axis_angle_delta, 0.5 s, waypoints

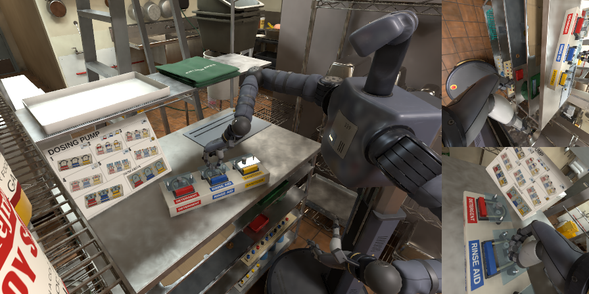R 524 -176 112, 3 2 -100, 95 -31 2, 12, tips 14 32 124, 24 57 125, 6 61 125, -10 43 56, -22 41 51. L 193 176 101, -13 -99 -5, -51 3 86, 96, tips 15 12 123, 21 -106 124, 4 -106 125, -13 -107 122, -28 -104 102. Base. Camera 531 671 771, -4 -83 -56, -100 6 -1

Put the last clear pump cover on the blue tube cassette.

right position: 0.0 0.0 -1.0; gripper: 0.0; thumb: 0.0 1.0 -0.3; index: -0.1 -0.4 -0.2; middle: 0.0 -0.6 -0.3; ring: 0.0 0.0 0.0; little: 0.0 0.0 0.0
left position: 0.0 -0.1 0.0; rotation: 0.32 -0.49 -0.81 0.3
base: 0.0 0.0 0.0
